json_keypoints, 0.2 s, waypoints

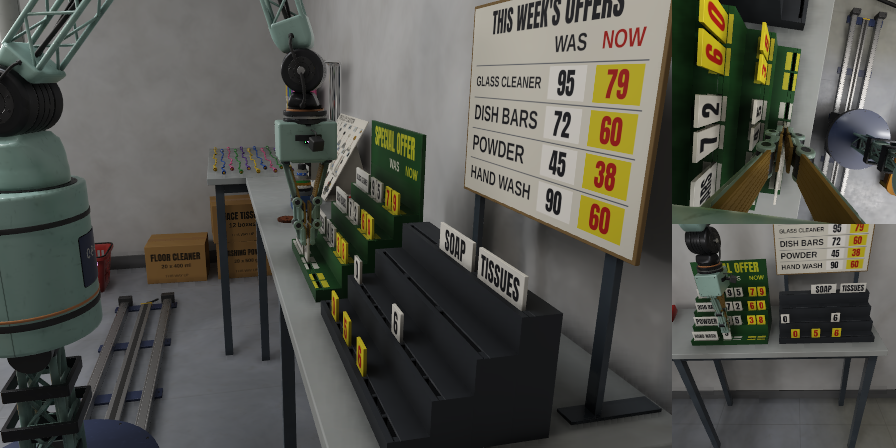R 616 -176 915, 0 0 -100, -100 1 0, 4. Camera 430 -1290 1245, 21 94 -26, 98 -22 0
{"arm": {"points": [615.8, -175.9, 1035.0, 627.5, -176.1, 915.0, 603.8, -175.8, 915.0]}}

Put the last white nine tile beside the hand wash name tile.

{"arm": {"points": [615.9, -175.7, 1030.0, 625.6, -176.1, 910.0, 605.6, -175.8, 910.1]}}
